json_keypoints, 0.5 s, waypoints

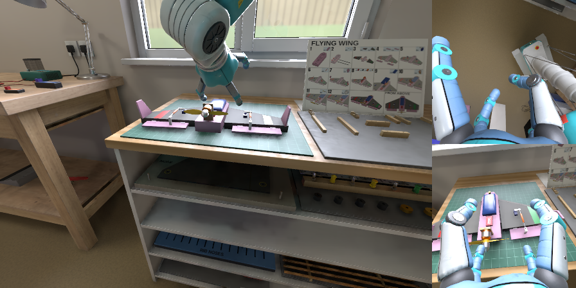R 520 -342 161, 57 -67 -47, -73 -15 -66, 114, tips 0 -64 124, 63 0 124, 0 63 124, -63 0 124. L 397 253 196, 0 0 -100, 24 -97 0, 26, tips 0 20 123, 96 0 108, 0 -19 123, -93 0 111. Base. Head -36 28. Camera 152 -54 233, 72 -52 -46, -58 -81 0
{"right": {"points": [452.5, -261.1, 217.4, 569.6, -331.9, 204.8, 471.3, -352.3, 116.4], "thumb": [0.0, -63.9, 123.9], "index": [63.0, 0.0, 124.3], "middle": [0.0, 63.3, 124.0], "ring": [-63.2, 0.0, 124.4]}, "left": {"points": [397.7, 253.0, 315.8, 403.0, 230.5, 195.9, 392.0, 275.2, 195.8], "thumb": [0.0, 19.9, 123.2], "index": [95.9, 0.0, 108.4], "middle": [0.0, -19.5, 123.3], "ring": [-93.1, 0.0, 111.3]}, "base": [0.0, 0.0, 0.000], "head": [-0.621, 0.481]}

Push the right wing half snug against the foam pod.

{"right": {"points": [474.1, -425.7, 259.2, 568.4, -496.5, 182.9, 437.9, -460.4, 128.0], "thumb": [0.0, -72.5, 122.9], "index": [72.5, 0.0, 122.9], "middle": [0.0, 72.7, 122.9], "ring": [-72.7, 0.0, 123.0]}, "left": {"points": [397.4, 253.4, 315.8, 402.7, 231.1, 195.8, 391.8, 275.4, 195.8], "thumb": [0.0, 20.0, 123.2], "middle": [0.0, -19.6, 123.3], "ring": [-96.4, 0.0, 108.1]}, "base": [0.1, 0.0, 0.000], "head": [-0.619, 0.481]}
